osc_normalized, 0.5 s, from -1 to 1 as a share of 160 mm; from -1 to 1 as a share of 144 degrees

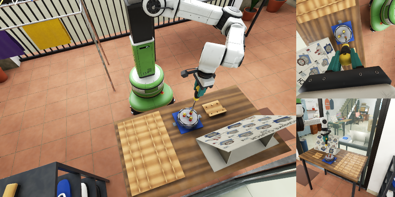R 712 98 287, 0 0 -100, -100 6 0, 31. Base. Camera 1072 -222 884, -55 10 -83, 28 96 -7

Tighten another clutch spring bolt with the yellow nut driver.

[0.004, -0.003, -0.005, 0.000, 0.000, 0.021, 1.00, 0.000, 0.000, 0.000]
